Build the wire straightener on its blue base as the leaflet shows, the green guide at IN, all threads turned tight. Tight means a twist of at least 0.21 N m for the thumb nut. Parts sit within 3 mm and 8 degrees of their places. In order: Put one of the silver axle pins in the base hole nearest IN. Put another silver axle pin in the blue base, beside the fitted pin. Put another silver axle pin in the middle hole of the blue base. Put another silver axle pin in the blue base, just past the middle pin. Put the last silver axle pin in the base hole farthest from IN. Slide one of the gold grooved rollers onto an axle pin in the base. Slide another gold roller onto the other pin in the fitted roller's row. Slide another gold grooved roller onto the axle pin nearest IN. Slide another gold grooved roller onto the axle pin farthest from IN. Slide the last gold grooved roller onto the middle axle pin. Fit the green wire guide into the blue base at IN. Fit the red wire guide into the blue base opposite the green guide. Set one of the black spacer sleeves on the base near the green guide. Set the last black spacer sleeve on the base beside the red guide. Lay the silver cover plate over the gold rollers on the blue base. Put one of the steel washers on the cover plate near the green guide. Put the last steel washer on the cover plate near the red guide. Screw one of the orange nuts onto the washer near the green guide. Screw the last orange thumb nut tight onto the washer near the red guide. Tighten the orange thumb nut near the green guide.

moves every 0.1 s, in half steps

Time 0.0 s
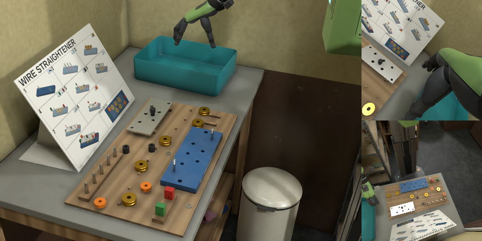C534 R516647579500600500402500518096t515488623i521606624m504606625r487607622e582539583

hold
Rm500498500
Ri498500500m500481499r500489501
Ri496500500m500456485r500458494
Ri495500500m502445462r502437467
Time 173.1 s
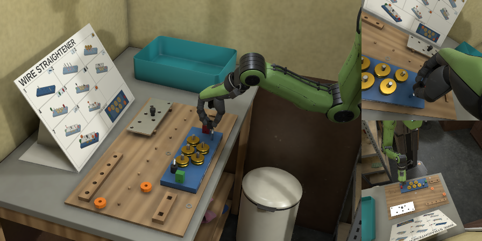C534 R528681517500600500419500559012t515533624i524559625m507560625r490543555e616659510

hold
hold
R498500499500500500500
hold
R500500500500498500500
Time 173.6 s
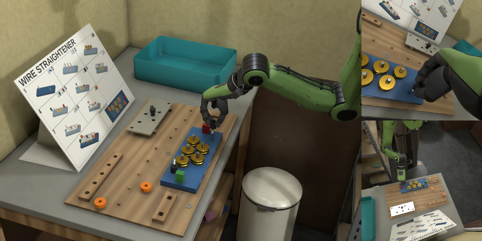C534 R529681517500600500420500560012t515533624i524559625m507560625r490543555e618659511

R497502501503496499500
R497504501503494499500
R497504501502496501500
hold
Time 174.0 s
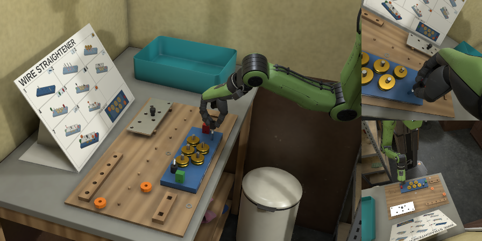C534 R529681517500600501418499558012t515533624i524559625m507560625r490543555e618659511

R500502500
R500504500
hold
R500504500500498500500
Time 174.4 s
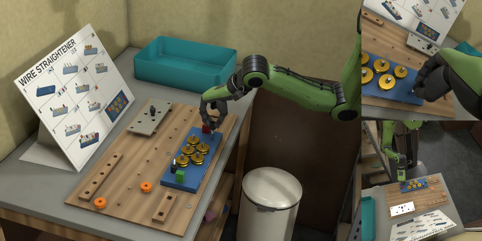C534 R529682517500600501418499557012t515533624i524559625m507560625r490543555e618659511

R500504500
R500504500
R500504500
R500506500
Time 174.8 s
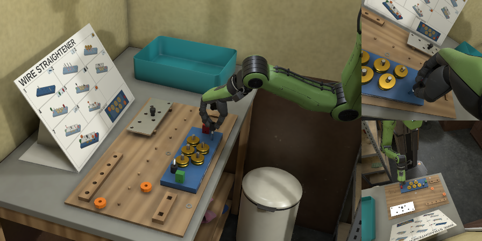C534 R529683517500600501418499557012t515533624i524559625m507560625r490543555e619659511

R500506500
R501506498
R500508500
R500512500500498500500
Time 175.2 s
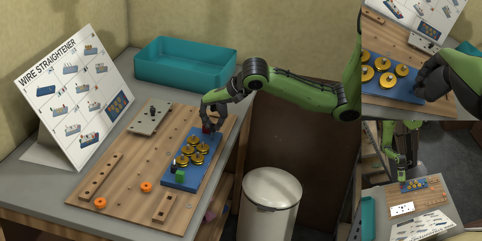C534 R529684517500600501418499557012t515533624i524559625m507560625r490543555e619659510

R500512500
R500510500
R500510500
R500510500
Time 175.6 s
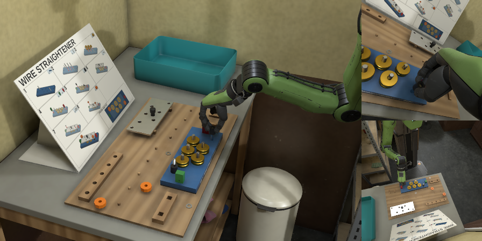C534 R529687518500600501417499556012t515533624i524558625m507560625r490543555e620659510

R498512499
R498510499500500500500t502512497m499492497
R500510500
R500512500500498500500
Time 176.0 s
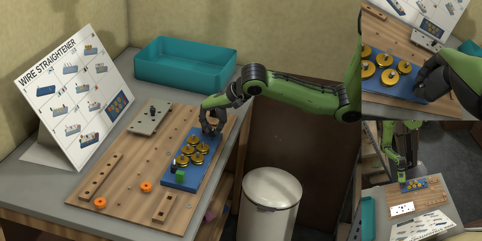C534 R529689518500600501417500556012t516532624i524558625m506560625r490543555e621659509

R500512500
R500510500
R500510500
R500512500
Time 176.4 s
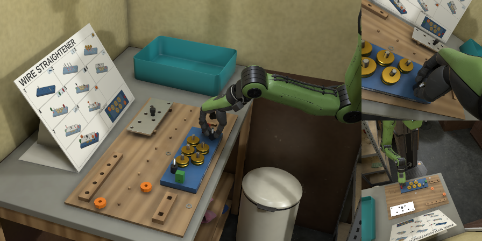C534 R529691518500600500416500555012t516532624i524558625m506559625r490543555e622659509

R500512500500500500500
R500508500t500513496
R501504498500500500500
hold
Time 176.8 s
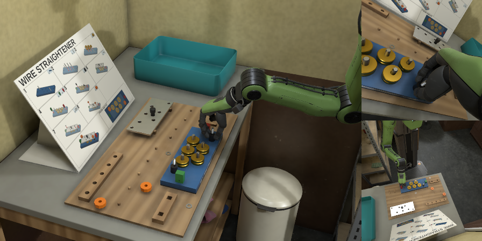C534 R529693517500600500416500555011t516532624i524558625m506559625r490543555e622659509

R500502500
hold
Rt500506498i499498499m500497498
R500500500t500501500i500500501m500499500
R500498500t500499500i500502500m500501500
R500496500t500497500i500503500m500503500
R500482500500502500500t500496500i500504500m500504500
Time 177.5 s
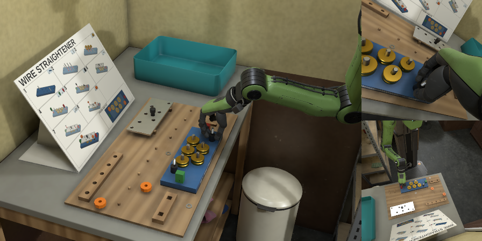C534 R529692517500600500416500555016t516530625i524560625m506561625r490543555e622659509

R498458499500506500500t500494500i500507500m500507500r500499503
R495438502500512500500t500496500r500498506
R491426507500516500500i500504500r500498508
R473444520500516500500t499500500
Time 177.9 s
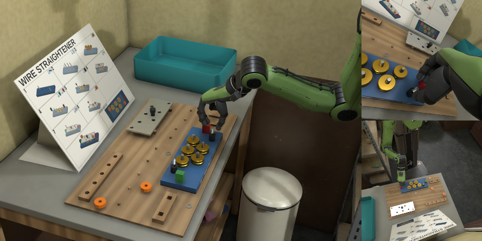C534 R528681518500600500421500561027t516525625i524567625m506568625r490541561e617659511

R444486538500512500500r500500504
R425518554501510498500r500500503
R416520560500510500500
R416514562500510500500
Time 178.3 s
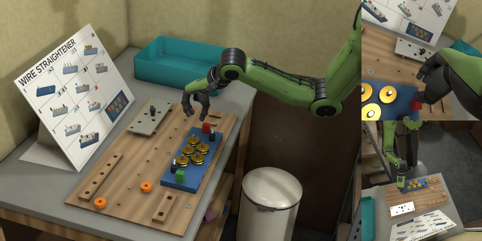C534 R514681528501600500426501567028t515525625i524568625m506568625r490540566e603657513

R416510562502508501500
R415510563501506503500
R415510563
R420512561
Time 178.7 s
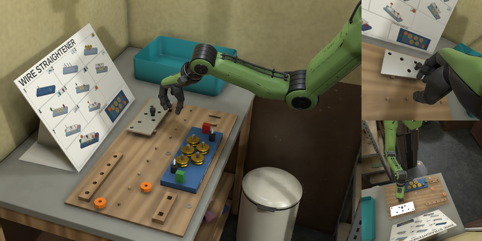C534 R497683540500600499429501571028t515525625i524568625m506568625r490540566e586651514

R429512556
R442514544
R459522533502496501500
R477522521
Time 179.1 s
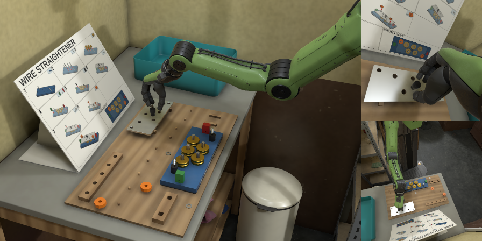C534 R484687549500600500429501570028t515525625i524568625m506568625r490540566e574644515

R490512509
hold
hold
R502506501
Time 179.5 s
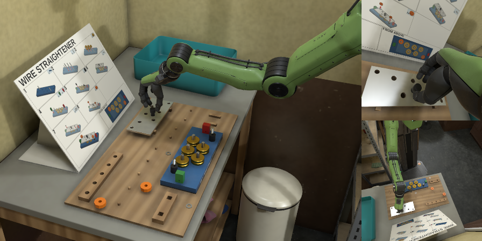C534 R483688550500600500428500569028t515525625i524568625m506568625r490540566e572643515

R502514501500500500500
R502518501
R501516498500498500500
hold
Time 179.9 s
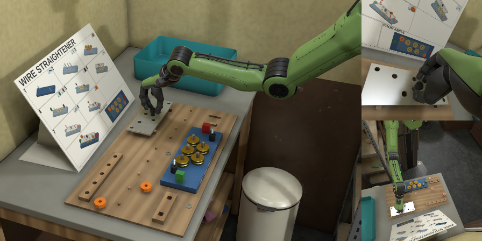C534 R483691551500600500428500569028t515525625i524568625m506568625r490540566e573644515

hold
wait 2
Rt500505500i500496500m500496500
Rt500506500i500495500m500495500
Rt500506500i500495500m500495500
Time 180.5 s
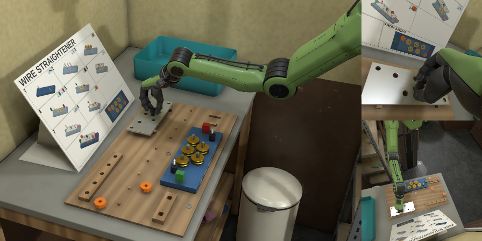C534 R483691550500600500427500569021t515529625i524565625m506565625r490540566e573644514

Rt500505500i500495500m500495500
Rt500505500i500495500m500495500
Rt500500499i500495500m500495500
Ri500499500m500495500
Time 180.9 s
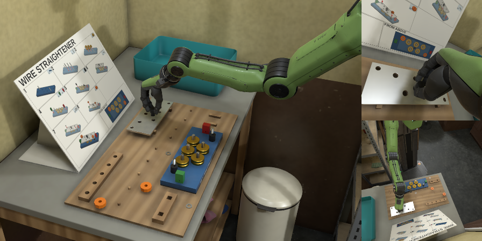C534 R483691550500600500427500569013t515532625i524560626m506560626r490540566e573644514

Rt501508498i499497499m500498499r500500499
Rt501516496i498495498m500496497r500500497
hold
R500500500i499494498r500500497
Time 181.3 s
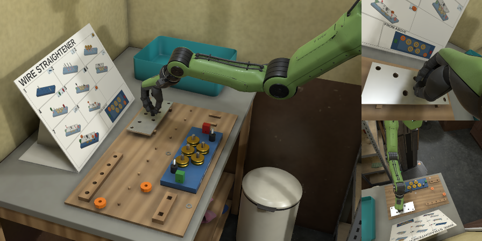C534 R483691550500600500427500569011t515534624i523560626m506560625r490541563e573644514

Rm500494497r500500497
hold
Rr500500497
Rt501514496i499493498
R502498501r500501497
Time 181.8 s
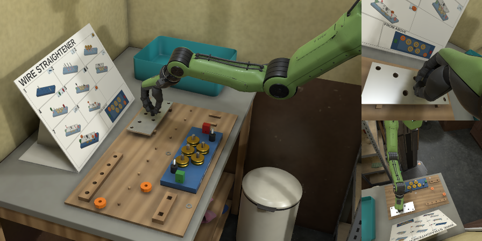C534 R483692550500600500427500569011t515534624i524560626m506560625r490541559e573644514

R514492497500504500500i498493497r500501497
R528484494500506500500t501515495i498492497m499493497
R545478490500508500500t502515495r500501498
R562476485500512500500t502516494i498491497m500492497
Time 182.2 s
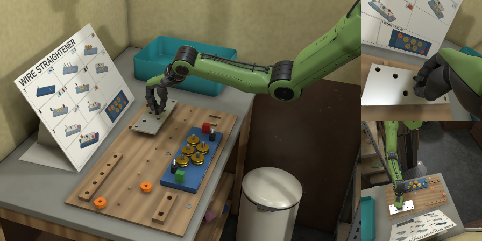C534 R488689549500600500430500571010t515534624i524560625m506560625r490542556e578646516

R583476481500516500500t502517494r500501499
R597474478500518500500
R606472475500520500500
R609472474500522500500
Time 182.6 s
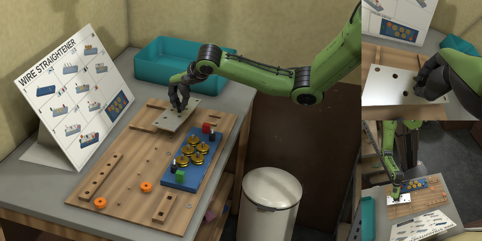C534 R507684545499600500439500580010t515535624i524560626m507560625r490543555e595652519

R609474474498524499500
R609474474499526497500
R611476475499528497500
R609480474498528499500
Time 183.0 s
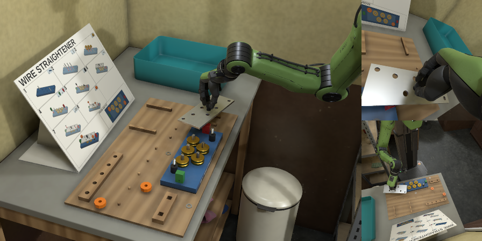C534 R530679540500600500455500589010t515535624i524560626m507560625r490543555e613651525

R604488476500526500500
R592492480501522498500
R556496488499514497500
hold
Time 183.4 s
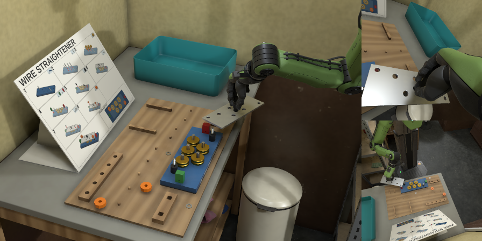C534 R548677536499600500469500595010t515535624i524560626m507560625r490543555e627648529

R501500498
Rt503516495m499491496
B500500501
B500500509
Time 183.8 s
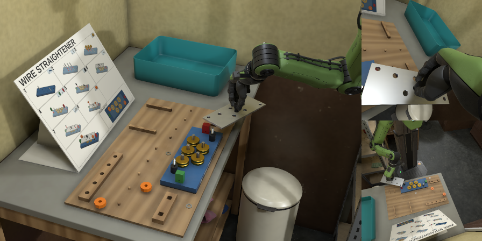C534 R548677536500600500469500595010t515534624i523560626m506560625r490543555e626648529

B500500525
R496498499 B500500543
B500500557
B500500566
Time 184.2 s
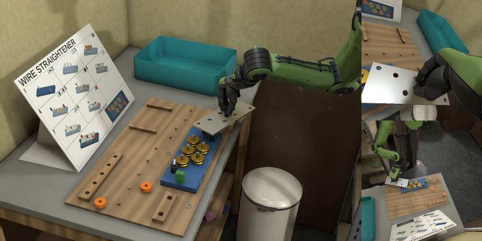C534 R538677527500600500459500591010t515534624i523560626m506559625r490543555e616648528

B500500571
R501498498 B500500570
B500500564
Rt501516494 B500500553
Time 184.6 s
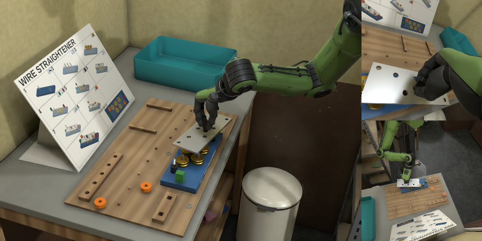C534 R521677507500600500442500581010t515534624i523560626m506559625r490543555e598648523

B500500538
R502498501 B500500520
hold
R504498501
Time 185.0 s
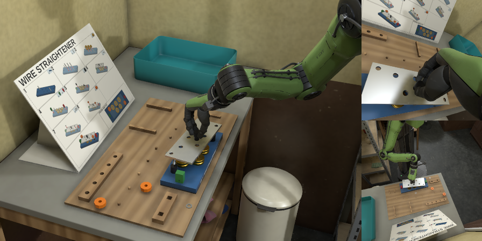C534 R516677499500600500436500577010t515534624i523560626m506559625r490543555e592648521

R502498501
hold
hold
hold
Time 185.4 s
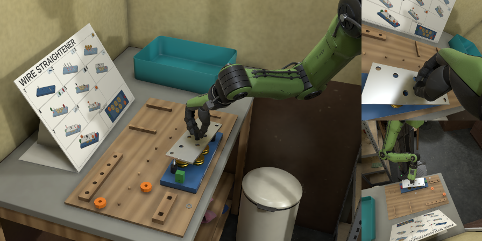C534 R517677499500600500436500577010t515534624i523560626m506559625r490543555e592648521

R499498497500498500500
R498498495500496500500
R498498495500496500500
hold
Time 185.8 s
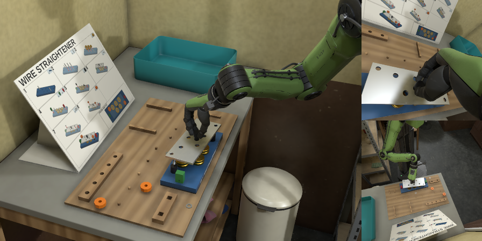C534 R516677498500600500435500576010t515534624i523560626m506559625r490543555e592648520

hold
hold
R500498500t500516495i499490497
R500498500500498500500
R503502499501490503500
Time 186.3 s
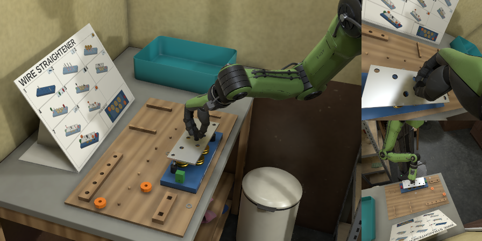C534 R516678498500600500434500575010t514534624i524559626m506559625r490543555e592648521

R503506497502482505500
R503506499503484503500
hold
R501502498500498500500t503516495i498492497
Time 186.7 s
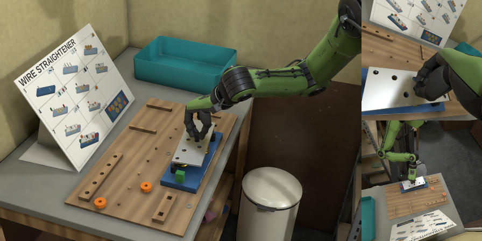C534 R516679498498600501428498569010t513534624i524559625m506559625r490543555e595647523

R501502498500498500500
R501502498
R500502500500498500500
R500504500
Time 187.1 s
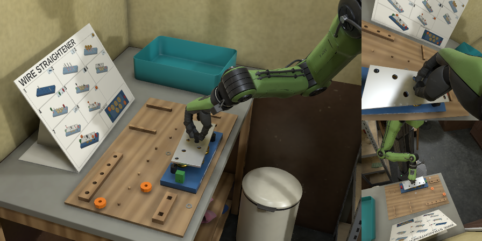C534 R516679498498600501427498568010t514534624i524559625m506559625r490543555e595647523

R500506500500498500500
R500508500
R500498500500500500500
hold
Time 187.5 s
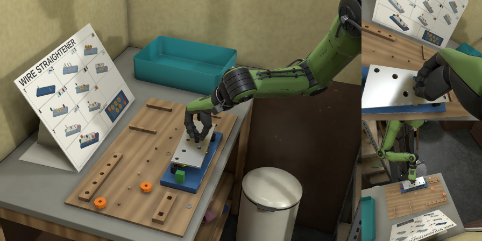C534 R517679498498600501426497567010t514534624i524559625m506559625r490543555e596647523

hold
hold
hold
hold
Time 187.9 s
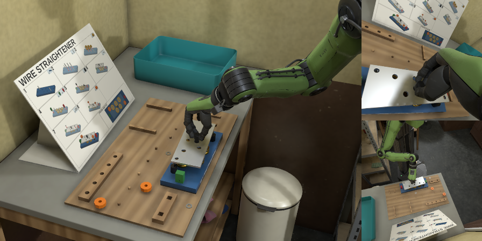C534 R516679498498600501426497567010t514534624i524559625m506559625r490543555e596647523

R500494500499512497500t503517494
R500488500497520497500
R498490499497516497500
hold
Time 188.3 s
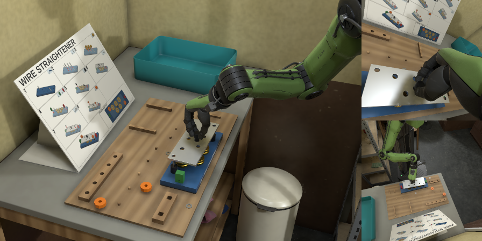C534 R516678498500600500433500575010t515534624i524559625m506559625r490543555e593648521

hold
hold
hold
hold
R500496500
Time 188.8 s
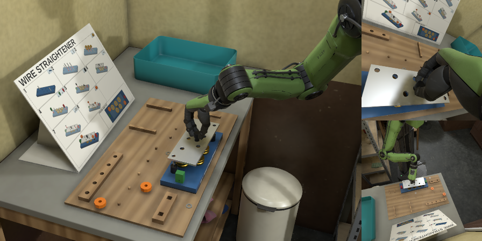C534 R516678498500600500433500574010t515534624i524559625m506559625r490543555e593648521

hold
R502496501500500500500
hold
hold
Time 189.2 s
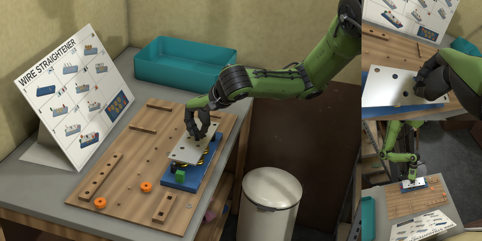C534 R517678498500600500433500575010t515534624i524559625m506559625r490543555e593648521

hold
R501502498499496502500
R501504498501492503500
R500504500
R500502500500496500500t503516495
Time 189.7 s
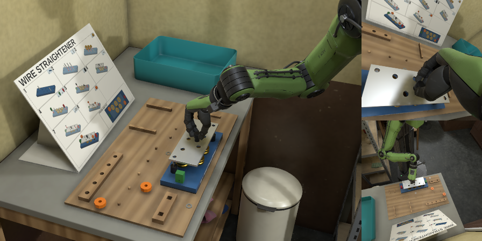C534 R516679498499600501431499572010t515534624i524559625m506559625r490543555e594648522

R501502498500498500500
R501502498
R501502498500498500500
R500502500
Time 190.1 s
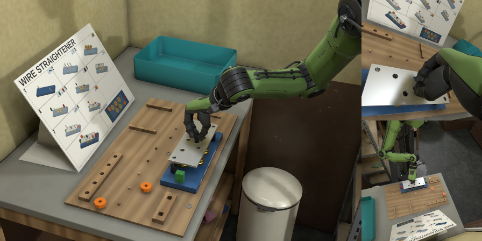C534 R516679498499600501430499571010t515534624i524559625m506559625r490543555e595648522

R500502500500498500500
R500502500
R501504498500498500500
R501504498
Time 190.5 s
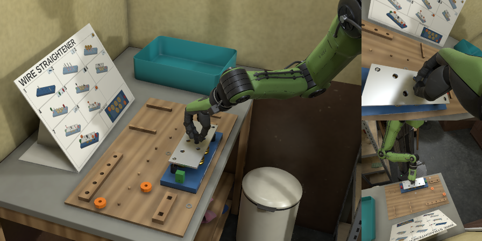C534 R516680498499600501429499570010t515534624i524559625m506559625r490543555e595647522

R501506498500496500500
R500508500
R500508500499496502500
R500508500
